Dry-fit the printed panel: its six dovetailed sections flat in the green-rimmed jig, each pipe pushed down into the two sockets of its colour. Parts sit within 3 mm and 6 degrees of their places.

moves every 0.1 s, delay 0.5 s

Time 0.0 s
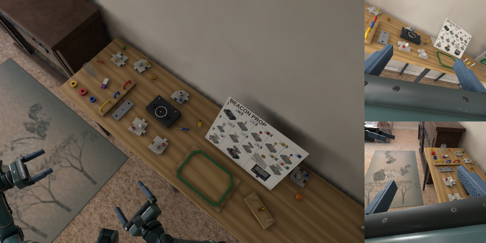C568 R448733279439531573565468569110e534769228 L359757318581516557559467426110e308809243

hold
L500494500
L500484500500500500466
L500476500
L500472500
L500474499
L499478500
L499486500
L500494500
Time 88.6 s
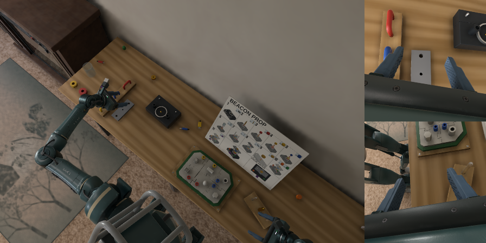C568 R571791258442571540556499583076e575783173 L410808418550572547569499428076e359760321

hold
hold
L501502502500500500460
L501504503500500499460
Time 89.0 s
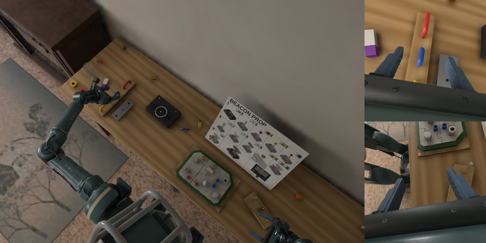C568 R571792258442571540556499583076e575783173 L402814426545571554577500436076e361758325

L501505504500499500460
L500505504500499500462
L501506504
L502508504
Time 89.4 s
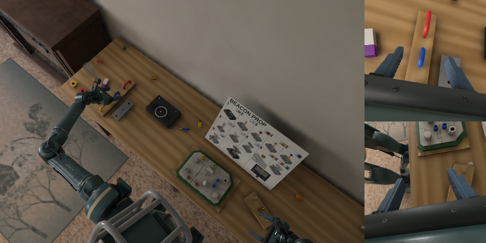C568 R571792258442571540556499583076e575783173 L402814427545571554577500436075e362758326

L503510504
L502512504
L501509503
hold
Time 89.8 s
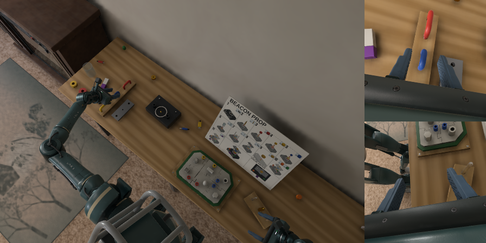C568 R571792258442571540556499583076e575783173 L402817428545571555578500437039e363757328

hold
L500499500501500500472
hold
hold
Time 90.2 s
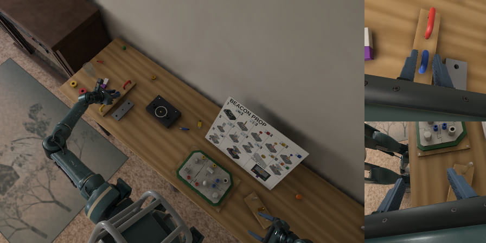C568 R571792258442571540556499583076e575783173 L403821430545571555578500437028e366755331

hold
hold
hold
hold
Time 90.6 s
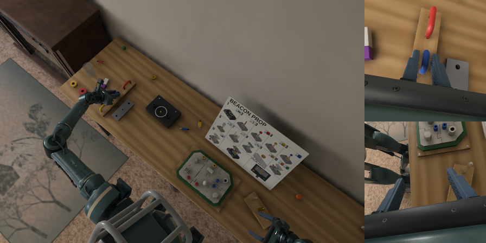C568 R571792258442571540556499583076e575783173 L403821430545570555578500437013e365755331

hold
L500488499
L500476499
L500468500
L502468498499500500500
L516472487e491500490
L532478476
